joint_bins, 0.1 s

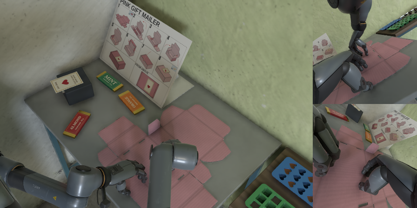R joints 30 37 -40 96 57 -60 -19, 575 -90 18, 1 -2 -100, 50 87 -1, 25, tips 16 25 123, 25 66 123, 6 68 124, -15 70 121. L joints 6 13 -64 106 -35 -70 74, 432 -77 25, 25 -15 -96, -97 0 -25, 45, tips 16 -14 124, 26 -76 125, 6 -76 124, -15 -76 121. Torso joints 667. Base. Camera 138 -507 1024, 44 49 -75, 74 -68 0

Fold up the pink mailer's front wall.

128 128 128 128 128 128 128 63 128 128 128 128 128 128 128 128 128 128 128 128 129 127 129 127 129 128 127 86 128 128 128 128 128 128 128 128 128 128 128 128 128 128 128 128
